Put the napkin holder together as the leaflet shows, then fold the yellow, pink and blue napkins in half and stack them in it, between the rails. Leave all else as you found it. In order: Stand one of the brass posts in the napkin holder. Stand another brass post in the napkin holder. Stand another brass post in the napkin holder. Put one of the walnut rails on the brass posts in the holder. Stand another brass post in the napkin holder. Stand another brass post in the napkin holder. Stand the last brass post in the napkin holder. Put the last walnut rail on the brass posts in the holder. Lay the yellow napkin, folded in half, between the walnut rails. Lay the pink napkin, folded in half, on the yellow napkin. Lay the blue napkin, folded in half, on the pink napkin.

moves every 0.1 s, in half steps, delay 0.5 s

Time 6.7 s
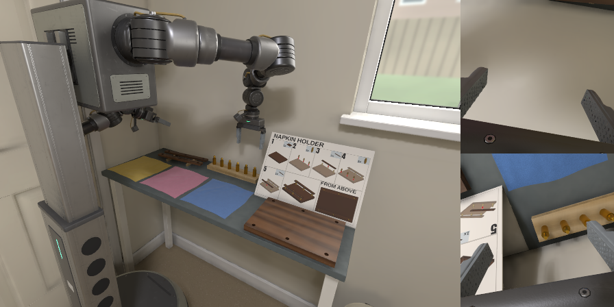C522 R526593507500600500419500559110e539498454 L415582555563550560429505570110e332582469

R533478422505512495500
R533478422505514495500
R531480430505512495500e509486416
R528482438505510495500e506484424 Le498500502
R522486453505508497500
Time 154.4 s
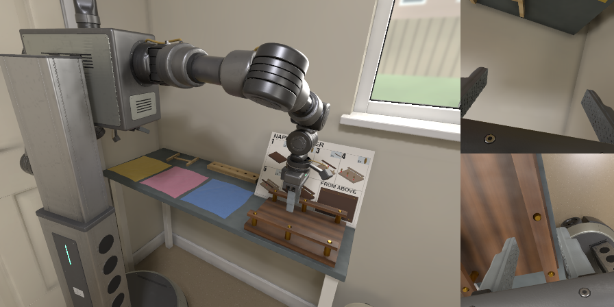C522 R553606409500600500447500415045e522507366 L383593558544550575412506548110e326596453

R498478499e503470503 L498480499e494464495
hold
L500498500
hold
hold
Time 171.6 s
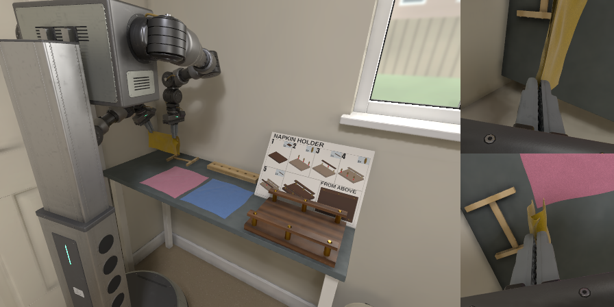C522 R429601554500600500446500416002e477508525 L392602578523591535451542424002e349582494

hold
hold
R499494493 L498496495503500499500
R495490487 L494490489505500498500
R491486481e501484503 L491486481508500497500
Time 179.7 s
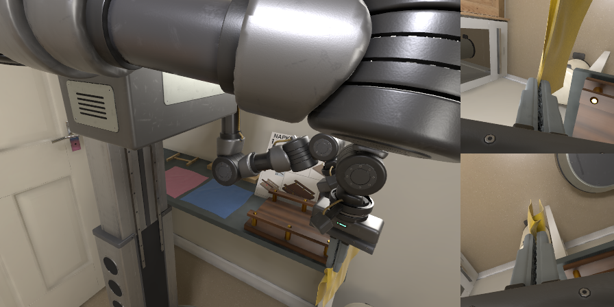C522 R557596339499600500424499566002e529502292 L586596373539586466435551556002e503584428

B500500533
L504502501500498500500 B500500543
R504500501500498500500 B500500550
L499500504 B500500558
R498498504 B500500565
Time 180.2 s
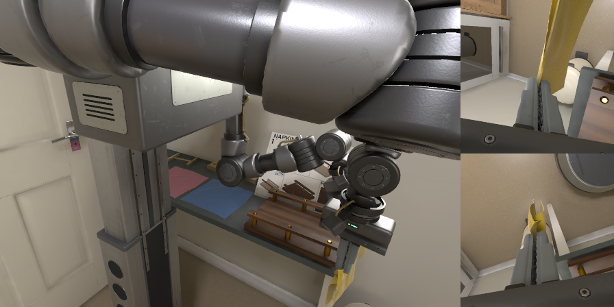C522 R560595340500600500423500564002e534502291 L589595374540586467434552555002e508584426

B500500571
B499500577
L501500503 B500500580
B500500584
B500500585
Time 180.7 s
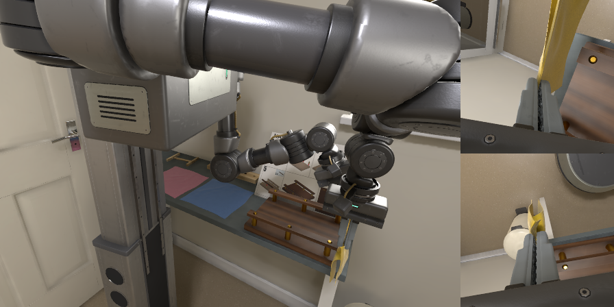C522 R568595357500600500413500549002e549502303 L590596396545586475426552543002e502584434

B500500588
B500500588
B500500586
B500500581
B500500579
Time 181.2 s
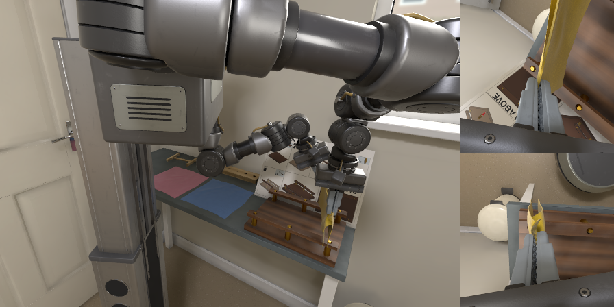C522 R572596389500600500403500523002e568502330 L583596432550586488417552520002e488584443

B500500574
B500500568
B500500561
L502500499 B500500554
B500500545
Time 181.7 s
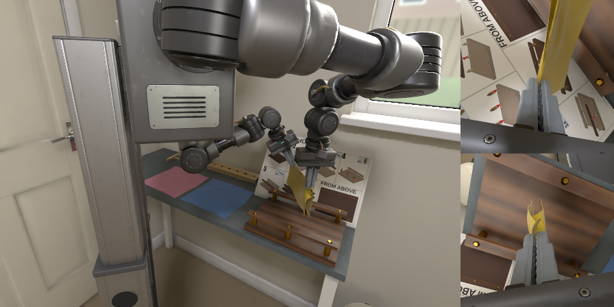C522 R566596425500600500400500490002e582502373 L562596470551586505415552492002e467584449

R501500498 L501498498 B500500535
B500500527
B500500517
R501500496 L503500497
hold
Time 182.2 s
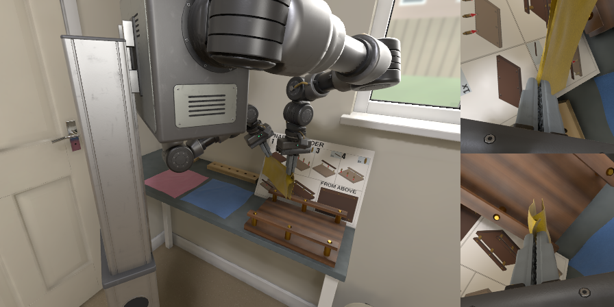C522 R556595446500600500405500470002e583502398 L543596489549586515418552474002e454584449

hold
hold
hold
hold
hold
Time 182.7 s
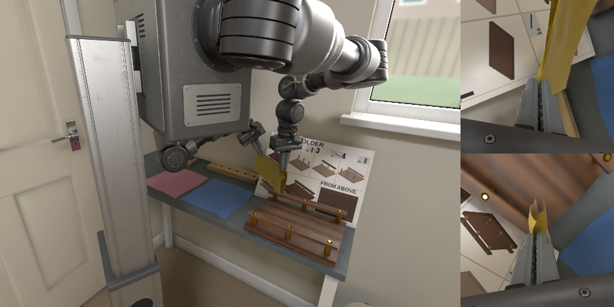C522 R553596451500600500407500464002e582502405 L538596493548586518420552470002e450584449

hold
hold
hold
hold
hold
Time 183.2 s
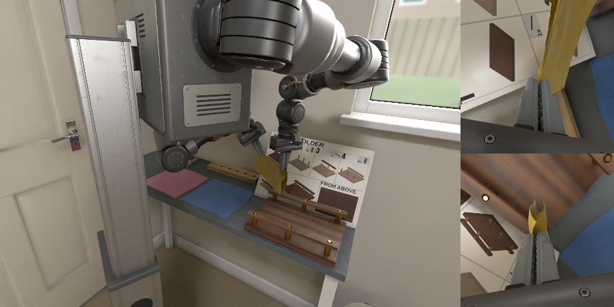C522 R553596451500600500406500465002e582502405 L538596493548586518420552470002e451584449

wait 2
R503500497500498500500 L501500496500498500500
R509500494500496500500 L504500489500496500500
R516500488500492500500 L506500482500492498500
R523502483500488500500 L509500476497488497500
R530502479500484500500 L511502467495486497500
R536504476500482500500 L514502458495484497500
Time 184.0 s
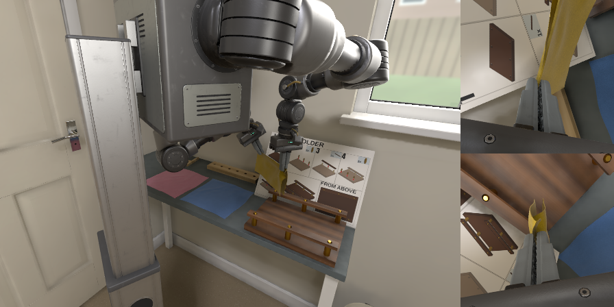C522 R553596451500600500406500465002e582502404 L538596493548586518420552470002e451584449

R541504471500480500500 L514504452495480497500
R542504468500480500500 L514504452495478497500
R543504470500478500500 L514506452493478495500
R543504472500478500500 L516506452493478495500
R543504472500478500500 L516506452493478497500
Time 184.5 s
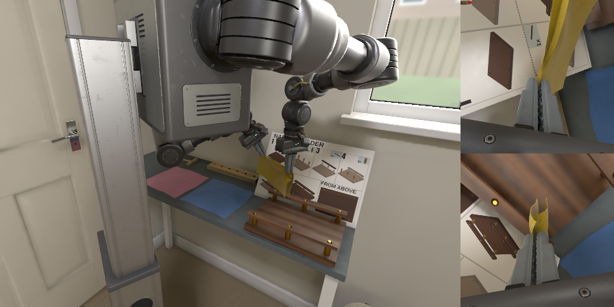C522 R558596447500600500410500456002e585501401 L540596487548585521424552462002e446584461

R543504472500478500500 L517504453495478497500
R548506473500478500500 L520504449495478497500
R551506473500478500500e518488468 L523506444495478497500e574470531
R551508473500478500500e516488470 L526508441495478497500e593456542
R550508475500476500500 L524510448496476499500e605444541
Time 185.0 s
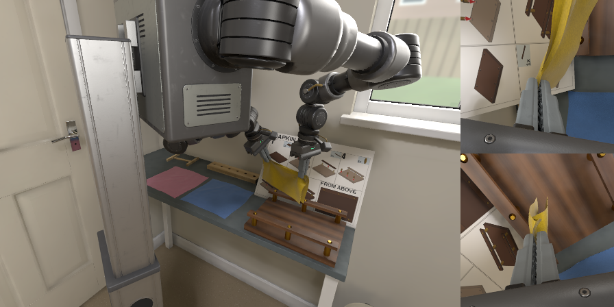C522 R570597439500600500421500439002e593500391 L544597474546585528436553445002e451578486

R548510475500476500500 L524510452496476499500e606448518
R547510480502478500500 L521512455496478499500e595456494
R539518483500482498500 L518516461496482501500e567476478
R529522490500486498500 L515522472497486503500e536496468
R518528496500490500500 L509528486497492507500
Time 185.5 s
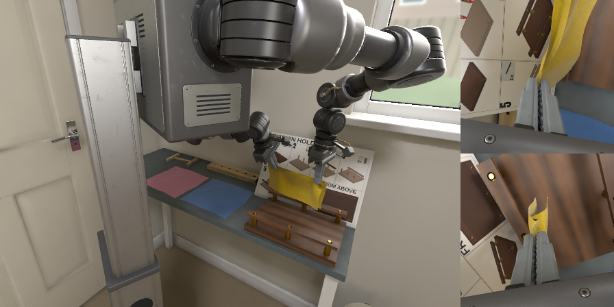C522 R581599433500600500433500426002e596498384 L549599462542584533448553433002e466572493

R511530502 L505532497498498509500
R505530505 L503530503498500509500
R503528505 L503528503499500506500
R503520503 L503520503
R500514502 L500514502501500504500
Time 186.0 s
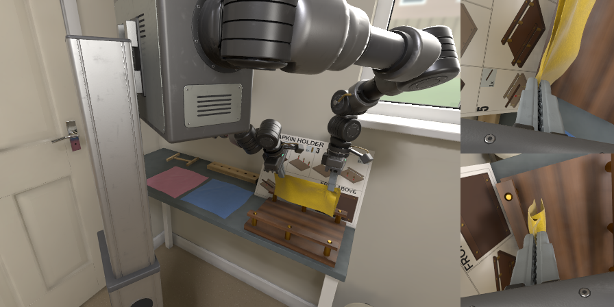C522 R591603429500600500446500416002e598498380 L554603453536586537459550424002e486563492

hold
R500502500
L500500502
R500500500
hold
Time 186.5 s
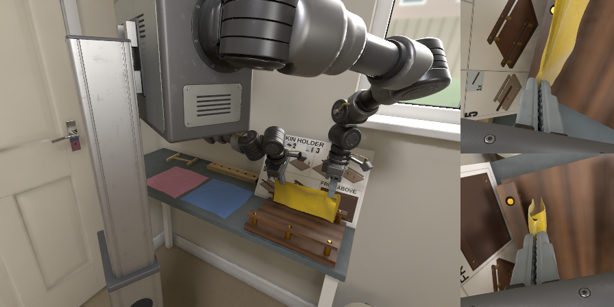C522 R592610430500600500447500415002e597503381 L555610454531588537457547423002e484567486

hold
hold
hold
hold
hold
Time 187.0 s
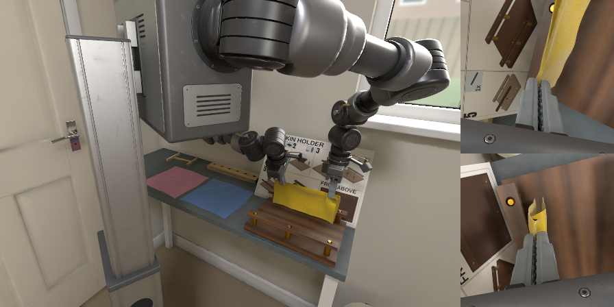C522 R593610430500600500447500415002e597504381 L555610454530588537456547423002e484568485

R500506502 L500506502498500502500
R503512503 L503512503499500504500
R503520503502500498500 L503518503500500508500
R503524503 L502522502502502510500
R497524497503500497500 L497522497500502510500
R494518491505500497500 L494520491497500507500
R490514484505500497500 L491514486495500503500
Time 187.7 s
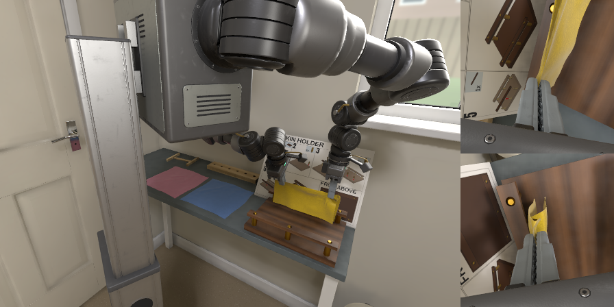C522 R593611430500600500447500415002e596505382 L555611454529589536456546423002e483569484

R488514482505500497500 L488514482497500503500
R486514483 L488512480497500503500
R488512482503500497500 L488514480495500503500
R490512482503500497500 L488514482495500503500
R488514482503500497500 L488514482495500503500
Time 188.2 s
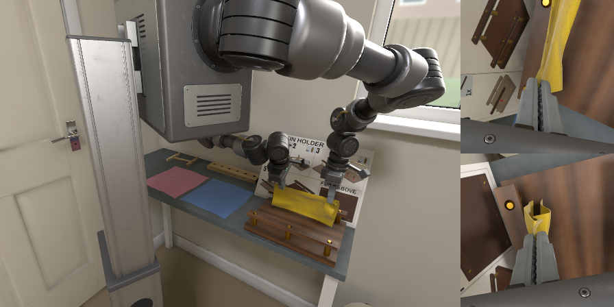C522 R593616430502600502447503415002e596508381 L555616454523591536452543423002e482571480

R488514482504500499500 L488512482495500503500
R488514480504500499500 L488514482495500503500
R490514480503500497500e503506485 L490514482495500503500
R490514482503500497500 L490514482495500503500
R490514482503500497500 L488514482495500503500
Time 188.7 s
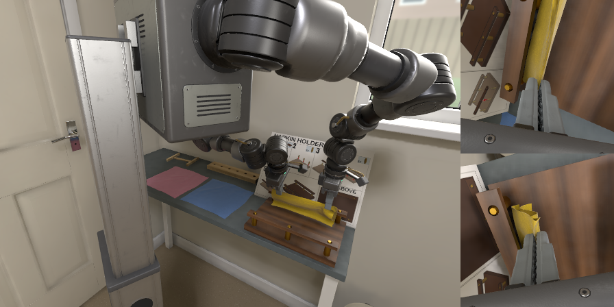C522 R589620425504600506447508416002e598511374 L552620449520593532451538422002e479573475

R488514482504500499500 L488514482495500503500
R488514482503500497500 L488514482495500503500
R488516484503500497500 L488516482
R490516484503500497500 L488516484497500503500
R490516484 L488516484495500503500
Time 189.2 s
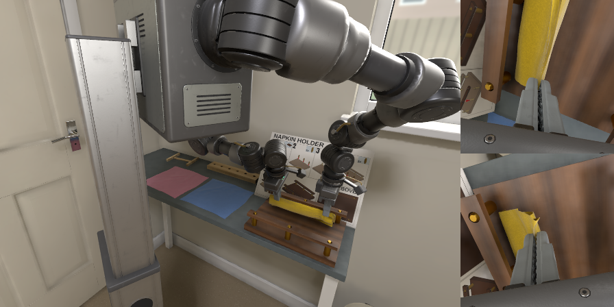C522 R587623421506599509447511416002e599513371 L549623444518594528450533420002e477575472

R488516482504500499500 L488516484
R488516484503500497500e499522476 L490516484497500503500
R490518484503500497500e498526472 L490516482497500503500
R490518484503500497500e496526472 L490516482495500503500
R490516484e497520476 L490516484
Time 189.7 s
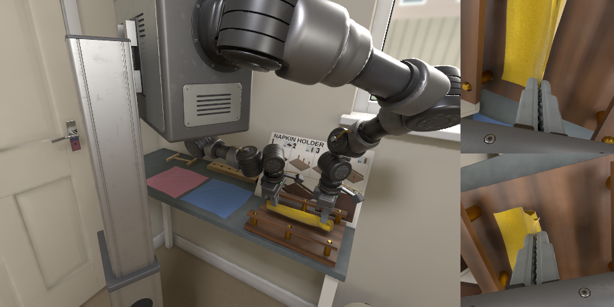C522 R584627417508599512447514416002e599516366 L546627440516596524449529419002e475577468

R488516484503500497500 L489518486497500503500
R489516486 L489516486497500503500
R491514488 L491512488
R494510489502500500500 L494510489496500501500
R496506493 L496508493
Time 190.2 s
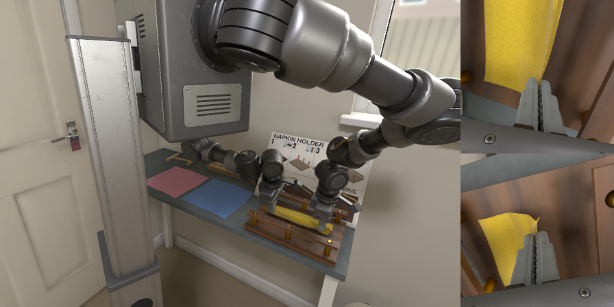C522 R582631412510598515447518417002e598522361 L544631436513597520448524418002e472579463

R497504497 L497504497
hold
hold
hold
R500498500500498500518 L500500500500500500518
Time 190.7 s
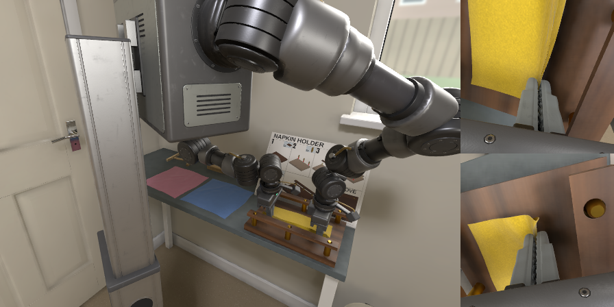C522 R579635409511598517447520417002e598525356 L541635432511598517448521417002e469580459

hold
hold
hold
hold
hold
hold
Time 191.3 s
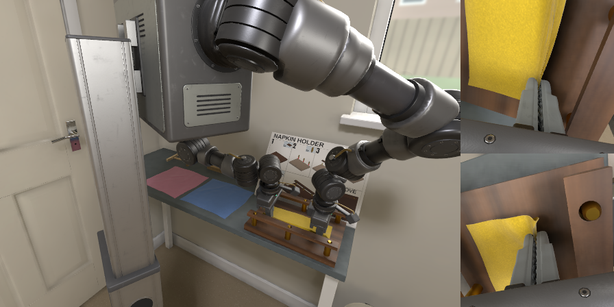C522 R579635408511598517448520417002e598525356 L541635432511598517448521417002e469580459

hold
hold
hold
hold
hold
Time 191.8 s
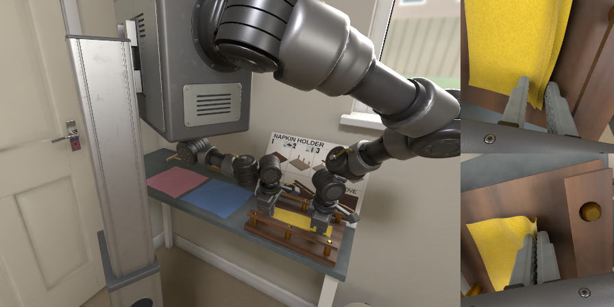C522 R579635408511598517448520417010e598525356 L541635432511598517448521417020e469580459

R500496500 L500496500
R500492498 L500490498
R498486498 L498484498502500500500
R497480497 L498480498
R497474497502502500500 L497474497502500500500
R497470497 L497472497502498500500
R499468496500500500500 L497466497503498495500
R499464496496500501500 L497464497502500489500
R498460498495500503500 L500458498502500481500
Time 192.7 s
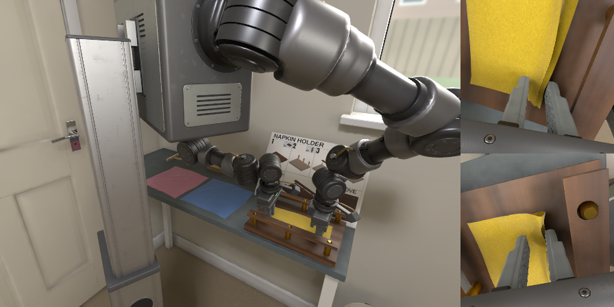C522 R579634408511598517448520417020e598525356 L541634432511598517448521417020e470580460

R498456500493500504500e510460518 L500454500501498475500
R498458500493500504500 L500458502501498475500
R500466500493500504500 L500468500500500480500e529476549
R500482500 L500484500e522484528
L500494500e510494510
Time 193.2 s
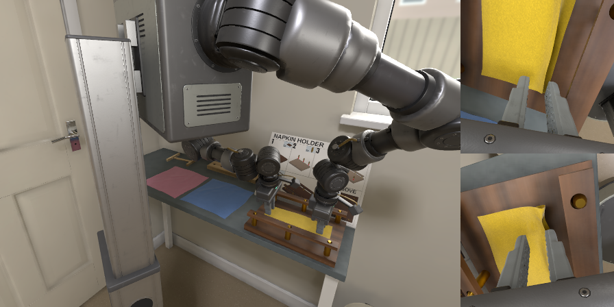C522 R579626407511598517448520417020e600520354 L541626431515597520449525417020e473578466

hold
hold
hold
hold
hold
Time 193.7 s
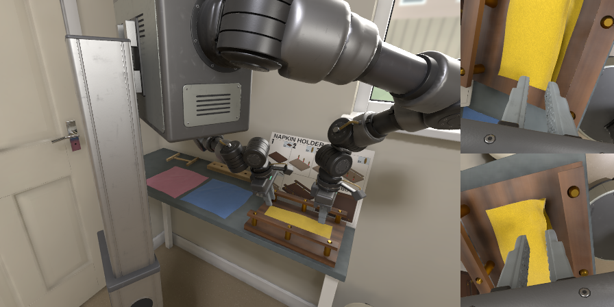C522 R578617407508599512447514416020e602512357 L541617431532593520455534417020e479573479

hold
R498500500
hold
hold
hold
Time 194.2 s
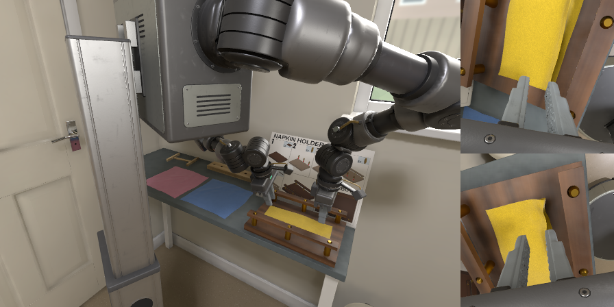C522 R578617407508599512447514416020e602512358 L541617431532593520455533417020e479573478

B500500502
B500500509
B500500519
R500500502 L498500500 B500500529
R499500504 B500500538
L498500502 B500500548
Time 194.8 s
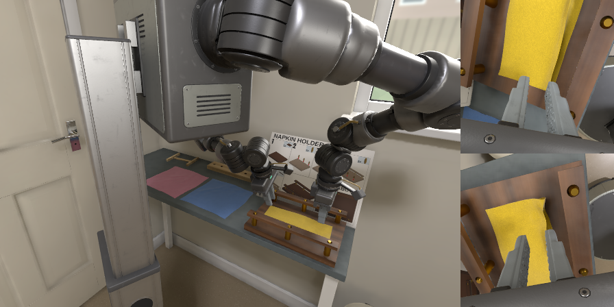C522 R578617407508599512447514416020e602512358 L541617431532593520455533417020e479573478

L498500502500498500500 B500500557
L498500502 B500500563
R500500502 B500500570
B500500575
R498498502500498500500 B500500580
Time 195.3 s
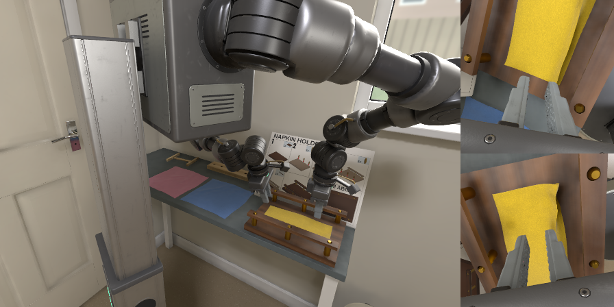C522 R576617416507599512453514413020e604512368 L537617436530593523461533414020e472573479

B500500583
B500500586
B500500587
B500500587
B500500584
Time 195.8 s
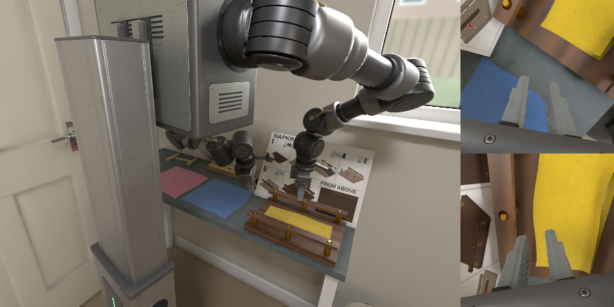C522 R566617445504599514477514404020e603512410 L522617455523593530485533407020e446573479

B500500582
B500500579
B500500574
B500500568
B500500560
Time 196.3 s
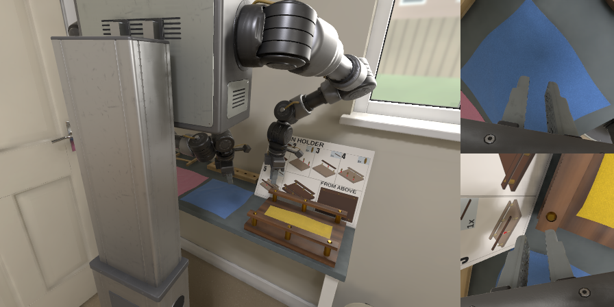C522 R546617472500599514505514401020e594512444 L502617469514593535511533406020e424573473

B500500552
R501500498 B500500543
B500500535
B500500525
R503500500 B500500515
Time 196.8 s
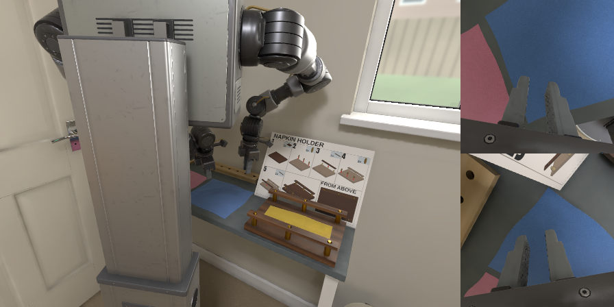C522 R520617492496599514532514406020e574512478 L479617477504593537536533413020e403573460

R504500499500502500500 L503500500
hold
R501500499
hold
hold
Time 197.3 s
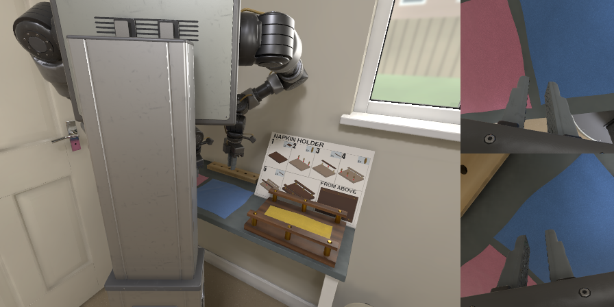C522 R505617499494599513545514412020e560512494 L465617479499593537548533419020e393573451

hold
L500500503501502501500
L501500510503508503500
L503498521508518506500
L504498534514530512500
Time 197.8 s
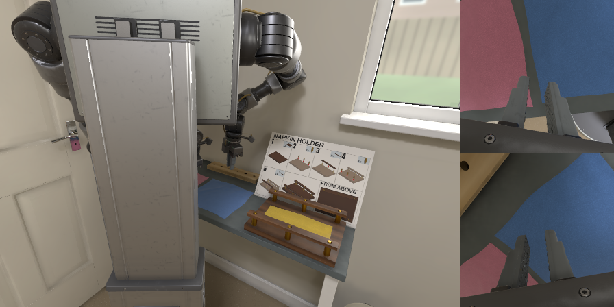C522 R504617499494599513545514412020e559512495 L465617479498593537549533420020e393573450

L506498548518544519500
L510498561522556526500
L514498571526568531500
L518498576528578539500
L519500577529586547500
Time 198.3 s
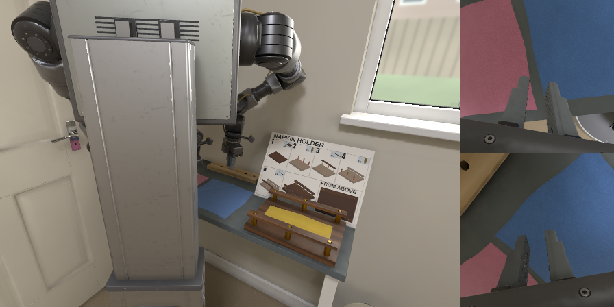C522 R504617499494599513545514412020e559512495 L465617481498592540544536418020e393572451

L521500579529594552500
L519506577527602559500
L517512574527608568500
L508520568525610572500e485462543
L497528562522612577500e484460542
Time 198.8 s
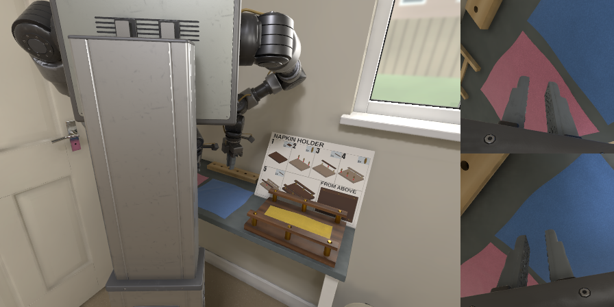C522 R504617499494599513545514412020e559512495 L469617499503581559480558421020e391566459

L485536552518612579500e484458539
L471536545514610577500e486452540
L453540540508610577500e486450540
L436540531501606575500e486450538
L421534524496602569500e487450536
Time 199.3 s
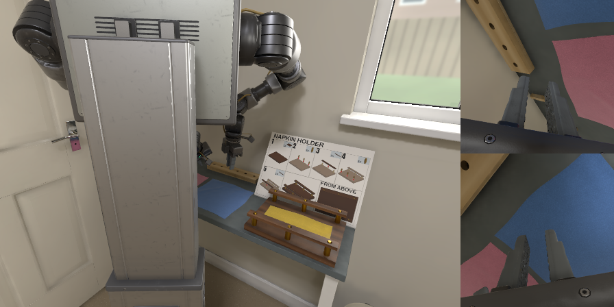C522 R504617499494599513545514412020e559512495 L473619516518572567410539481020e389559468

L409526516490596563500e486450535
L400516510485588557500e489450532
L396506505481580550500e492452529
L400496500478572542500e493454525
L404488496476564536500e495458521
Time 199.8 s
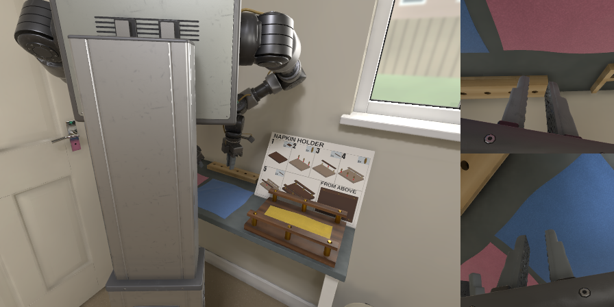C522 R504617499494599513545514412020e559512495 L464629527526581553431477569020e385547478

L413482493476554527500e496462520
L424478491476544522500e498466515
L437478490479536516500e498472513
L451478491484528512500e498478510
L464482493488520508500
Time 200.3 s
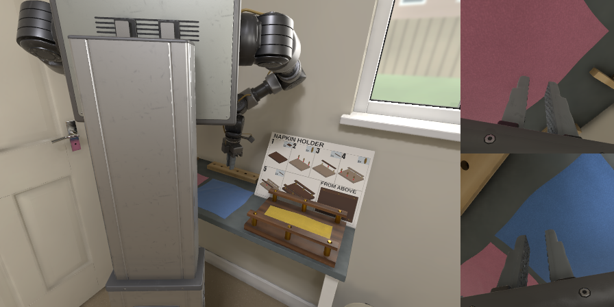C522 R504617500494599513545514412020e559512495 L437632529512597522517476595020e382533487

L476488495491512505500
L489496497
L497500497499502501500
L501500499
hold
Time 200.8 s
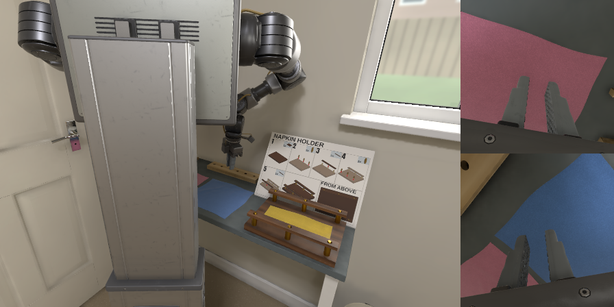C522 R504617499494599513545514412020e559512495 L421627528502600504549495587020e380527490

hold
R494502500500504500510 L500500500500500500510
R484504501499510501500 L500502500
R472506502497518500500
R462508503497524500500 L500504500
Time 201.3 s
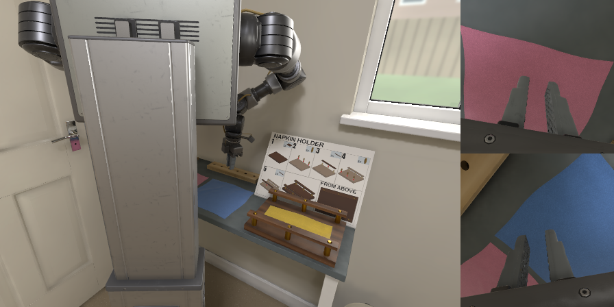C522 R504617499494599513545514412020e559512495 L418626527500600500554500584020e381526490

R453512502497528500500
R448512502496532501500 L499504499
R448514502494532500500 L500504500
R446512503494532500500 L500504500
R446512503496534501500 L500504500
